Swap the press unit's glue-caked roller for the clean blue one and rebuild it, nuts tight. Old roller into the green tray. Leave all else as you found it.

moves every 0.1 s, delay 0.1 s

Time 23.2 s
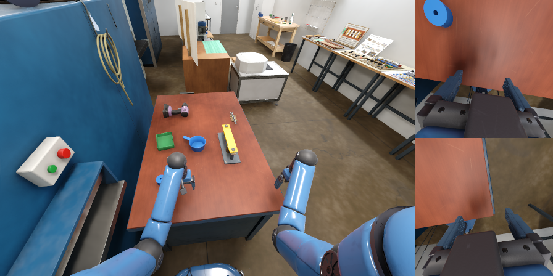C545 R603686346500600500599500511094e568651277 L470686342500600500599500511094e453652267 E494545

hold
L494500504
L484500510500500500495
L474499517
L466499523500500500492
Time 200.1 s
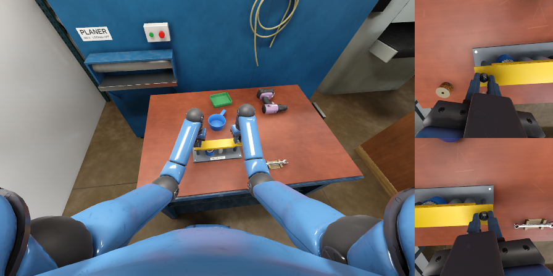C555 R544683371500600500593500536020e551640293 L487683365500600500600500496020e463640290 E500555

R500500500500443500500 L500500499500443500500
R500500500500443500500 L500499500500444500500
R500499499500444500500 L500500500500444500500
R500499499500444500500 L500500500500443499500
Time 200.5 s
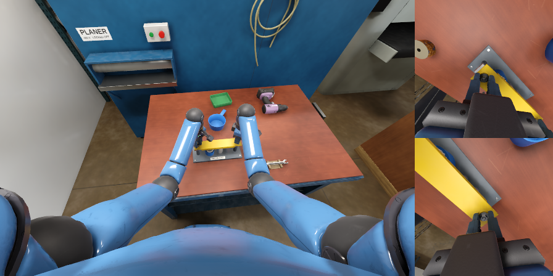C555 R544683371500600500532500595020e551640293 L487683365500600500568500574020e463640290 E500555

R500500500500443500500 L500500499500443500500
R500500500500443500500 L500499499500443500500
R500499500500444500500 L500499500500444500500
R500500500500448500480 L499500500500448500480
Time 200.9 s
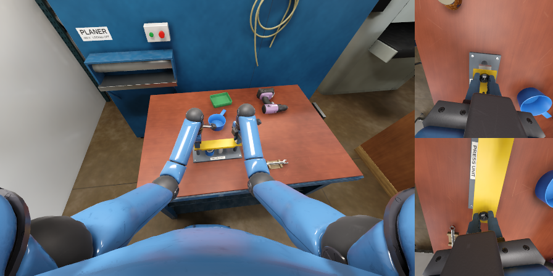C555 R544683371500600500448500586020e551640293 L487683365500600500486500599020e463640290 E500555

R500500500500467500500 L500500500500467500500
hold
hold
hold
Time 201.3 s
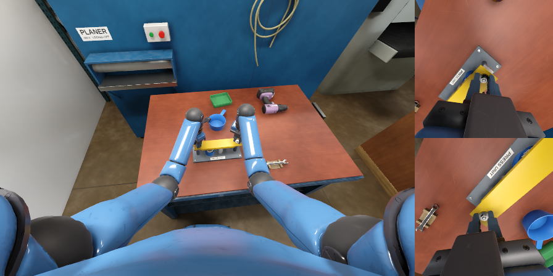C555 R544683371500600500413500550020e551640293 L487683365500600500440500580014e463640290 E500555

hold
hold
hold
R500500499500523500500 L500499499500523500500
R500500499500547500500 L500499499500547500500
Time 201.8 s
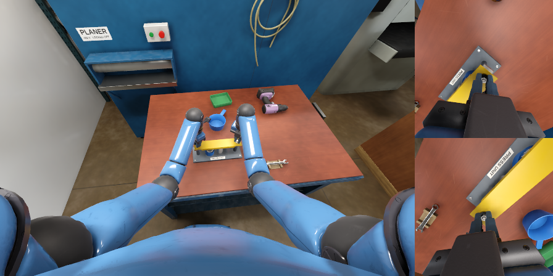C555 R544683371500600499414501550012e551640293 L487683365500600500440500580012e463640290 E500555

R500500499500554500500 L500499499500554500500
R500500499500554500500 L500499499500554500500
R500500500500555500500 L500499499500554500500
R499500500500555500500 L500499499500555500500
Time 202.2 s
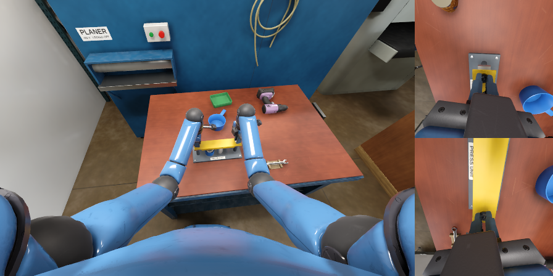C555 R544683371500600500473500596012e551640293 L487683365500600500513500599012e463640290 E500555

R499500500500554499500 L500499499500555500500
R500500500500554499500 L500499499500554500500
R500500500500555500500 L500499499500554500500
R500499500500555500500 L500499499499555500500
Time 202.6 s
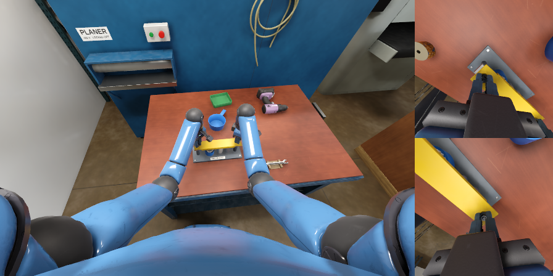C555 R544683371500600499554500584012e551640293 L487683365500600500583500556012e463640290 E500555

R500499500500554500500 L500499499499555500500
R500499500501554500500 L500499499500555500500
R500499500501555500500 L500499499500555500500
R500499500500555500500 L500499499500554500500
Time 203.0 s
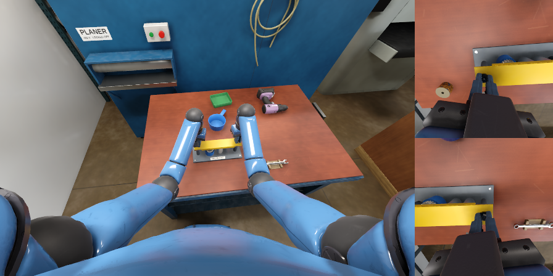C555 R544683371500600499599500516012e551640293 L487683365500600500597500475012e463640290 E500555

R500499500500555500500 L500499499500554500500
R500500500500555499500 L500499499500555500500
R500499500500555499500 L500499499500555500500
R500499500500554500500 L500499499500555500500
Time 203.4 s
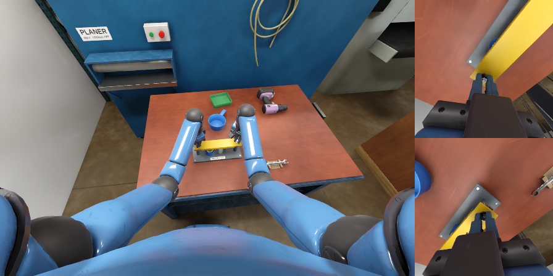C555 R544683371500600499577500436012e551640293 L487683365500600500546500411012e463640290 E500555

R500499500500554500500 L500499499500555500500
R500499500500555499500 L500499499500554500500
R500499500500555499500 L500499499500554500500
R500499500501555500500 L500499499500555500500
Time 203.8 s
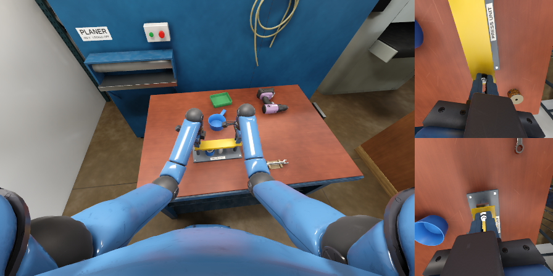C555 R544683371500600499504499400012e551640293 L487683365500600500465500406012e463640290 E500555

R500499500501555500500 L500499499500555500500
R500499500500552499514 L500499499500552500514
R500499499500532499500 L500499499500533500500
R500500499500512500500
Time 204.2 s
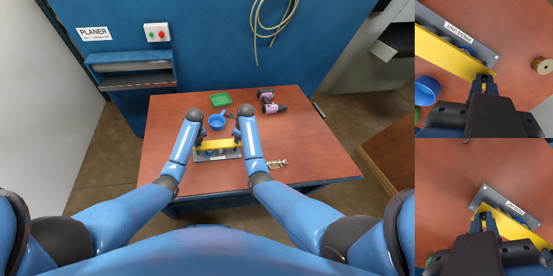C555 R544683371500600499430500428014e551640293 L487683365500600500408500461014e462640290 E500555

hold
L500500500
hold
hold
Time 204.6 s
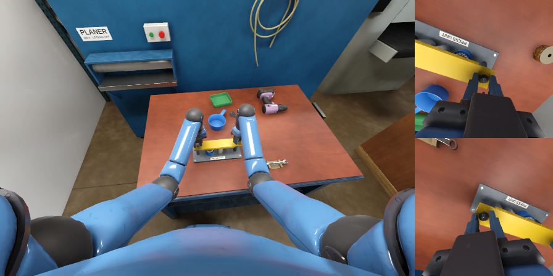C555 R544683371500600499423500436026e551640293 L487683365500600500404500471026e463640290 E500555

hold
R501490500500497500500 L498490498500497500500
R504482498500491500500 L494483496500492500500
R511487495500478500500 L486488491500478500500
R517496493500465500500 L478496485500464500500
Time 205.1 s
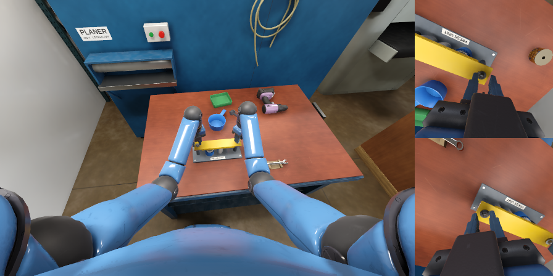C555 R545679371500600500431500428026e551640294 L485679363500600500408500461026e462640290 E500555

R521499491500456500500 L472499481502455499500
R523499490500452500500 L469500480503450499500
R524500490500450500500 L468500480503448498500
R524500490500450500500 L469501480503448497508
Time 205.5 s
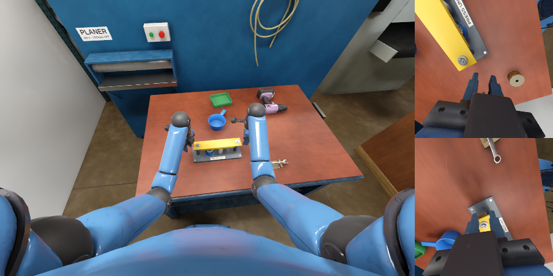C555 R555678367500600500492500400026e555642291 L473678355501600504456504410026e456646281 E500555

R524500490500450500500 L472504481504449498500
R524500490500450500500 L476507482506450498520
R524500490500450500500 L480510483512451495500
R524499491501451499503 L482511484518452493512
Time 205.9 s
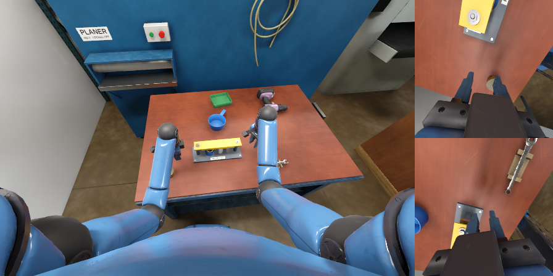C555 R566679362500600500564500423026e559644287 L461681347500599514532513406046e451651268 E500555

R524499490502451499500 L482511485520454489500
R524500489501450499500 L481511485521455486512
R523499490501450498500 L482510485522456482500
R524500491501450498500 L483510486522459480507
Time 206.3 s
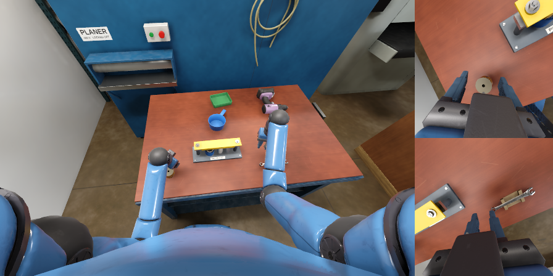C555 R577678359500600502599500488029e562645283 L453686341497590543587523457070e447654242 E500555

R524500491500450498500 L486511488519466480500
R524500491500450498500 L489513490515474483500
R524500491500451497500 L493517494508486490500
R524500491500450497500 L498518498503495497500
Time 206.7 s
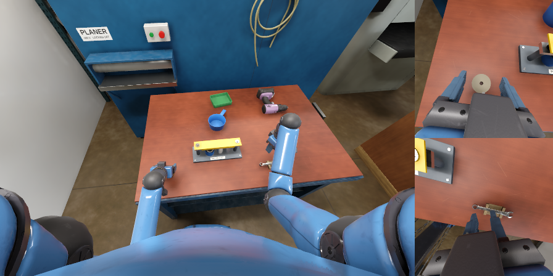C555 R587678354500600504580498560029e565646281 L447691335495578563600501506078e446651220 E500555

R524500491499450498500 L500512500
R523502491499451498500
R521510491498456499500
R517520491496463500500
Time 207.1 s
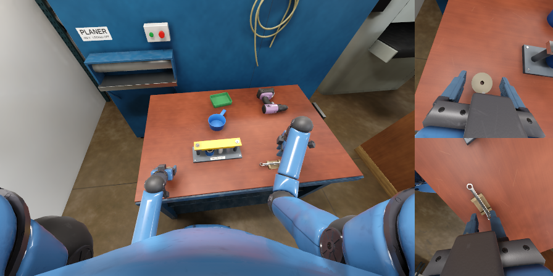C555 R598679350501600503517497598029e569647278 L447695335495577564600500508078e446651217 E500555

R510532495497477500500
R503540498499491500500
R500535499
R500524500
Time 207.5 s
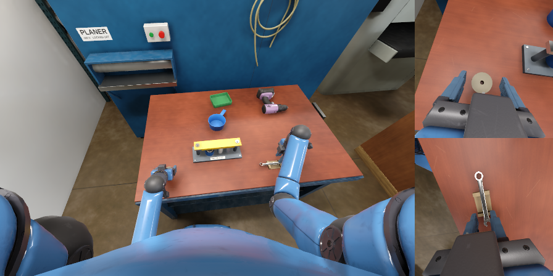C555 R602694348500600499488501599029e570647277 L447695335495577564600500508078e446651218 E500555

R500511500
R500503500
hold
hold
R497505500500501500500
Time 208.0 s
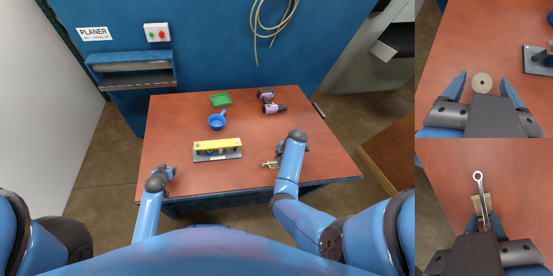C555 R602699348500600500488500599029e569648276 L447695335495577564600500508078e446651218 E500555

R494512501
R495517501500501500500
R498519500
R500516500
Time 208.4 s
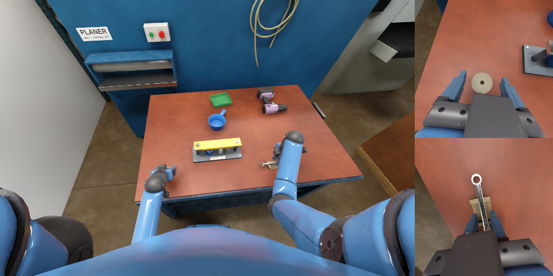C555 R600703349500600499490501599029e569648275 L447695335495577564600500508078e446651218 E500555

R500510500
R500505500
hold
hold
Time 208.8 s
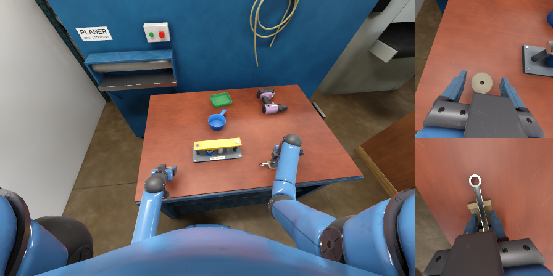C555 R600709349500600500490500599029e569648275 L447695335495577564600500508078e446651218 E500555

R500499499500500500471
hold
R500500500
hold
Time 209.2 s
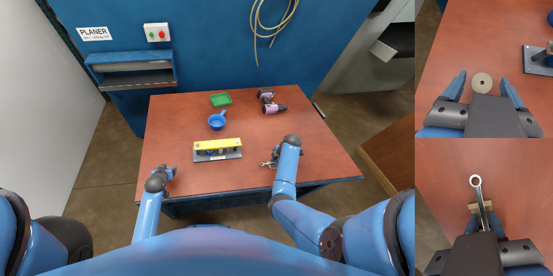C555 R600709348500600500490500599021e569648275 L447695335495577564600500508078e446651218 E500555

hold
hold
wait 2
R500485500
R500469500
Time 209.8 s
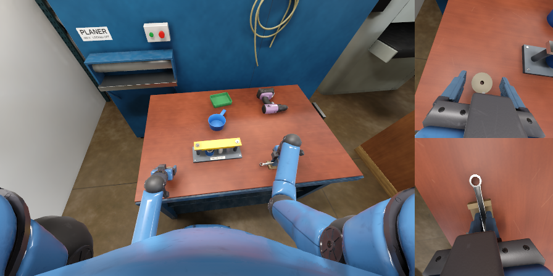C555 R600708348500600499490501599013e569648275 L447695335495577564600500508078e446651218 E500555

R500458500
R499451500500500500500
R495449501502499499500
R488453503504498499500
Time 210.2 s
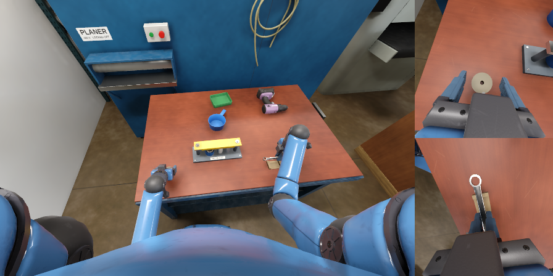C555 R600688349501600501490499599013e569647276 L447695335495577564600500508078e446651218 E500555

R473469505504496499500
R458485508504494499500
R449495508503493499500
R447498508501493500500
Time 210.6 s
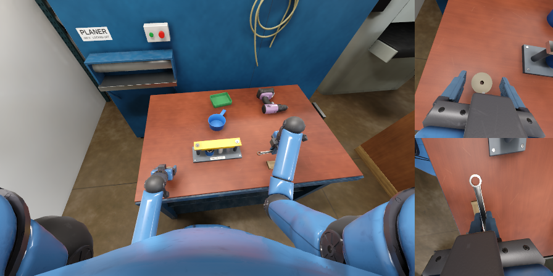C555 R585677351502600507483493598013e565648276 L446695335495577564600500508078e446651218 E500555

R447499508500493501500
R447500507500493502500
R447500507500492501500
R448500507499492501500
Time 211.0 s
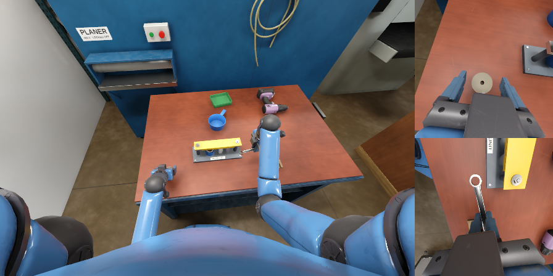C555 R562677355501600508472493596013e558649276 L447695335495577564600500508078e446651218 E500555

R447500507499493501500
R447499507498493501500
R448500507497493501500
R452500507497493500500
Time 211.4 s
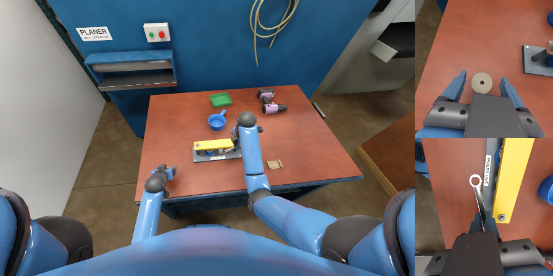C555 R538677358500600505461495592013e551647280 L447695335495577564600500508078e446651218 E500555

R464504504497495500500
R478508502496497500500
R491512500
R498514500
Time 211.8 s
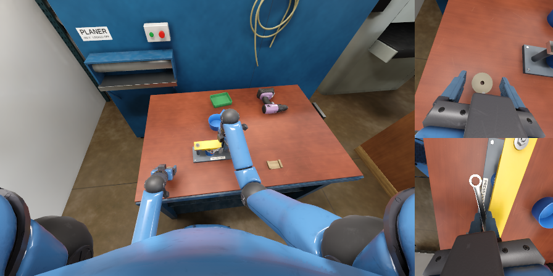C555 R524680359500600500455500589013e545644285 L447695335495577564600500508078e447651218 E500555

R501509500
hold
hold
hold
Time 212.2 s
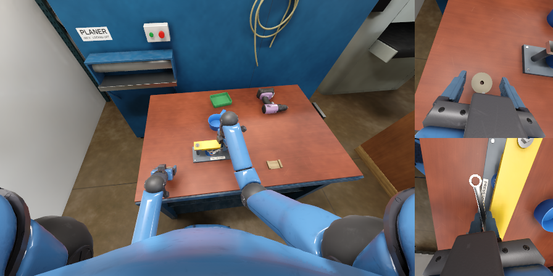C555 R524683359500600500455500589013e544644285 L447695335495577564600500508078e446651218 E500555

R502500502
R505500504
R505499502
hold
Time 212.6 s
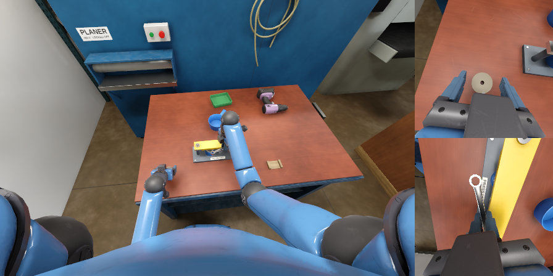C555 R526683360500600499455500589013e545644285 L447695335495577564600500508078e446651218 E500555

R502499499
R502499499
R503500502
R505500504
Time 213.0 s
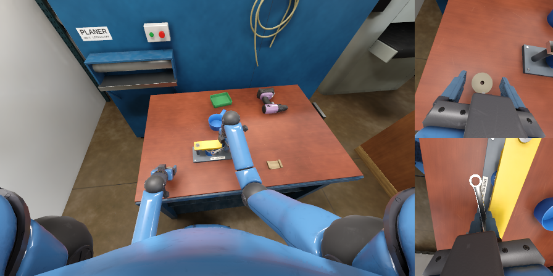C555 R526683360499600500454500589013e545644285 L447695335495577564600500508078e446651218 E500555

R506500507500502499500
R506500508500504499500
R506501510501506499500
R505501511501508499500
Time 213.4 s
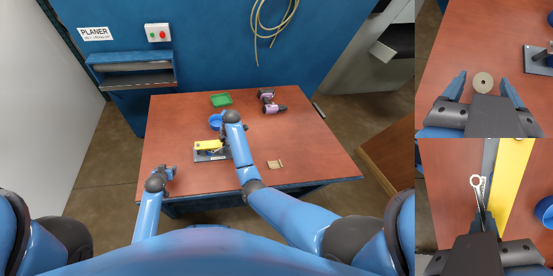C555 R527683363499600499458501591013e546643288 L447695336495577564600500508078e447651219 E500555

R504501510501509499500
R502501508501509500500
R500499503500506500500
hold
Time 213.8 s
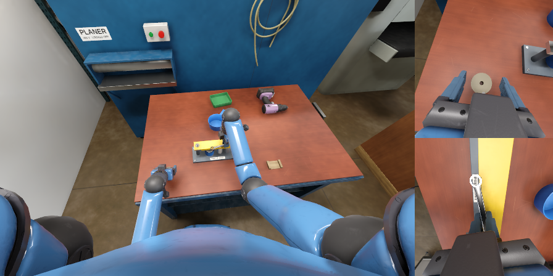C555 R526684365500600499471500596013e544642289 L446695335495577564600500508078e446651217 E500555

hold
R500499500
hold
R500499501500502500500
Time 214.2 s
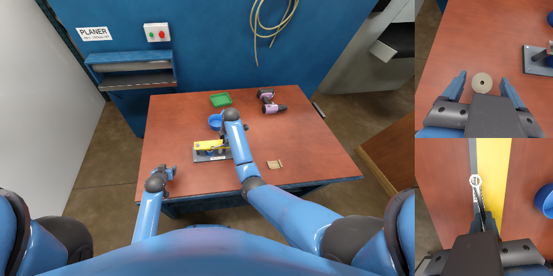C555 R527683366500600500471501596013e545642290 L447695335495577564600500508078e446651218 E500555

R499499507500512500500
R497500515500524500500
R498500519501529499500
R500500519501530499500
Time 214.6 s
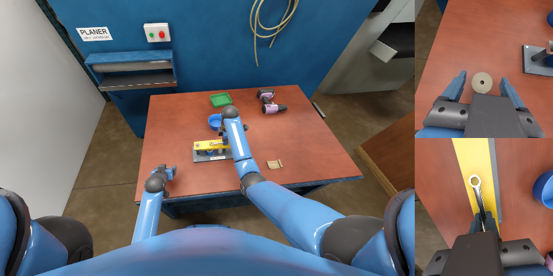C555 R526683370500600499494501600013e544640293 L447695335495577564600500508078e446651218 E500555

R502500519501530500500
R504500519501529500500
R506500518501528499500
R507500518501528499500
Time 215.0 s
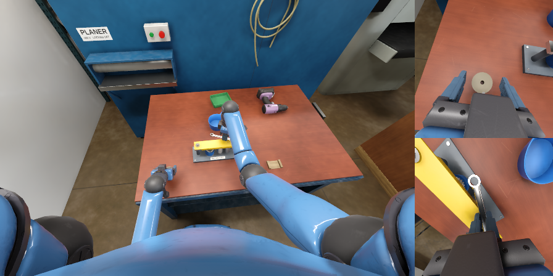C555 R527683377500600499536501593013e543635300 L447695335495577564600500508078e446651218 E500555

R509500517501528499500
R511500516501528499500
R512500514501526499500
R512500513501525499500
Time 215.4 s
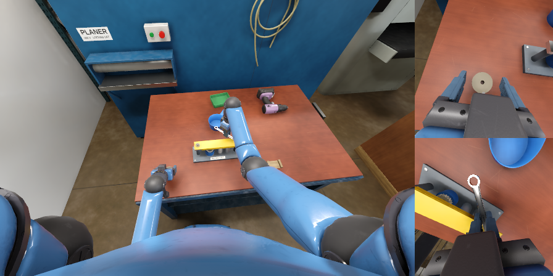C555 R530683383499600499568502573013e545630305 L447695335495577564600500508078e447651218 E500555

R513500512501525499500
R514500511501524499500
R514500510501523498500
R515500509501521498500
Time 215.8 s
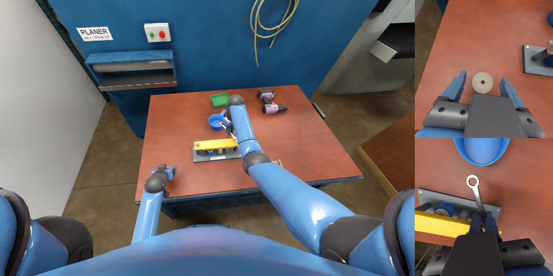C555 R534683387499600499587502549014e546627309 L447695335495577564600500508078e447651218 E500555

R515500507501519499500
R514500506501517499500
R511500505501512498500
hold
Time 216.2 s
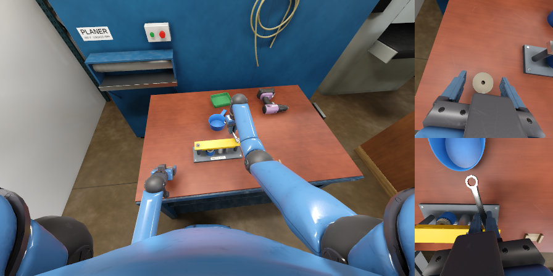C555 R538683388499600499596502529015e548626310 L447695335495577564600500508078e447651218 E500555

hold
R503500501501496499500
R498500500501489499500
R493500503500491499500
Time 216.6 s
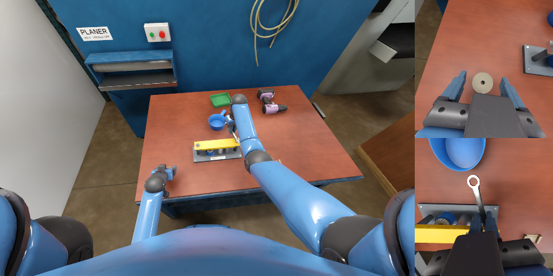C555 R537683388499600500594501535013e548626309 L447695335495577564600500508078e447651218 E500555

R490497506500494499500
R492489507
R493483505501501500500
R487485501500507500500
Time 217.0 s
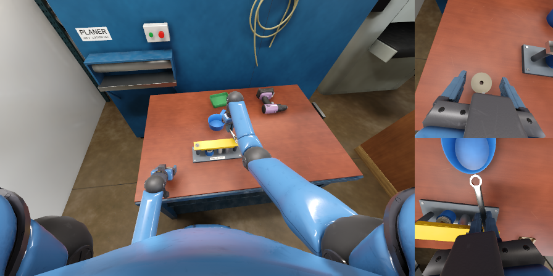C555 R533680391500600500591500541013e545624311 L447695335495577564600500508078e446651218 E500555

R479491497500514500500
R467496496500523500500
R458499494500530500500
R454499494500533500500
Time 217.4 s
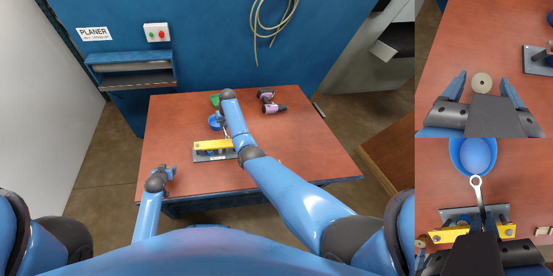C555 R522677390500600500599500514013e540622312 L446695335495577564600500508078e446651218 E500555

R453499494500534501500
R456499495500531501500
R463500495500527500500
R476504497500519500500
